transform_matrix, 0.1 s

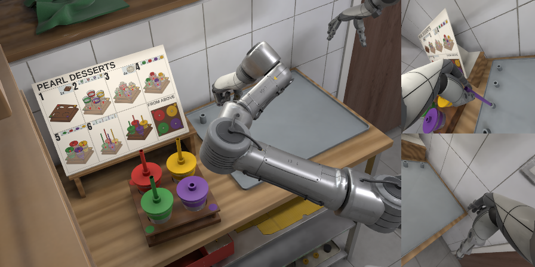R 675 -273 246, 0 0 -100, 94 34 0, 104, tips 9 -10 133, 25 112 135, 6 113 135, -11 113 131. L 667 259 220, 0 0 -100, -76 -65 0, 0, tips 16 -38 134, 18 -61 136, 7 -48 70, -11 -45 61. Base. Camera -228 864 1112, 64 -36 -68, -55 -83 -8
right matrix: -0.342 0.940 -0.003 0.675 0.940 0.342 0.000 -0.273 0.001 -0.003 -1.000 0.246; gripper: 0.104; thumb: 0.009 -0.010 0.133; index: 0.025 0.112 0.135; middle: 0.006 0.113 0.135; ring: -0.011 0.113 0.131
left matrix: 0.646 -0.764 0.004 0.667 -0.764 -0.646 0.001 0.259 0.002 -0.004 -1.000 0.220; gripper: 0.000; thumb: 0.016 -0.038 0.134; index: 0.018 -0.061 0.136; middle: 0.007 -0.048 0.070; ring: -0.011 -0.045 0.061
base: 0.000 0.000 0.000

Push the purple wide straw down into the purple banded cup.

right matrix: -0.343 0.940 -0.002 0.675 0.940 0.343 -0.001 -0.273 0.000 -0.002 -1.000 0.246
left matrix: 0.646 -0.764 0.005 0.666 -0.764 -0.646 0.001 0.259 0.002 -0.004 -1.000 0.222; gripper: 0.001; thumb: 0.017 -0.047 0.132; index: 0.019 -0.051 0.133; middle: 0.007 -0.049 0.068
